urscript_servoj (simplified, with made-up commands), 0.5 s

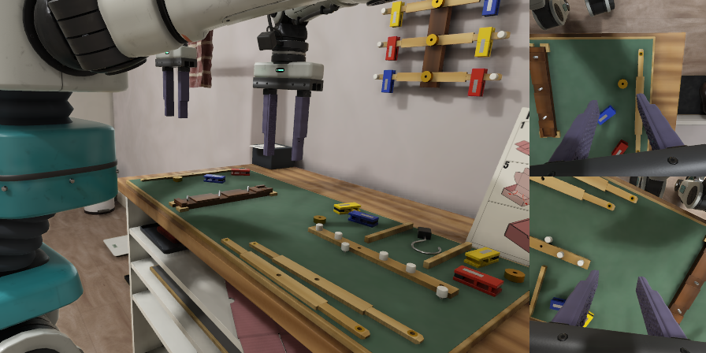R joints 116 58 -106 117 -75 89 -123, 392 -250 162, -1 0 -100, -1 100 0, 56. L joints 117 35 -103 99 112 -90 55, 446 150 207, -1 0 -100, 11 99 0, 56. Torso joints 340. Base. Camera -180 -663 279, 76 61 -23, 63 -78 4
right: servoj([2.0256, 1.0067, -1.8537, 2.0436, -1.3025, 1.5586, -2.1497])
right: rq_move(143)
left: servoj([2.0404, 0.6158, -1.7975, 1.7313, 1.9607, -1.5682, 0.9638])
left: rq_move(143)
set_torso([0.340])
set_base([0.000, 0.000, 0.0000])

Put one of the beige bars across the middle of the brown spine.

right: servoj([1.8331, 1.0105, -1.9488, 1.8100, -1.4708, 1.3863, -2.3846])
right: rq_move(179)
left: servoj([1.7893, 0.5035, -1.8760, 1.3599, 1.8043, -1.4208, 0.5985])
left: rq_move(193)
